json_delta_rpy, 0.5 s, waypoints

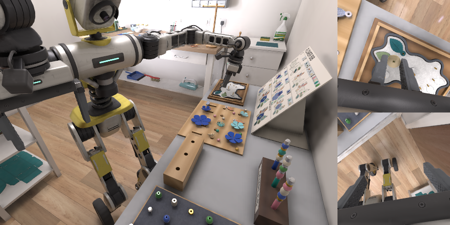R 352 -247 238, 0 0 -100, 0 -100 0, 110. L 287 527 71, -17 -9 -98, -52 86 1, 25. Base. Camera 705 -268 457, -61 57 -56, 68 73 0

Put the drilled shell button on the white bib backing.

{"right": {"position": {"x": 0.0, "y": 0.1, "z": 0.0}}, "left": {"position": {"x": -46.4, "y": 93.3, "z": -10.0}, "rotation": {"roll": 2.8, "pitch": -6.4, "yaw": 4.8}, "grip": 0.16}}
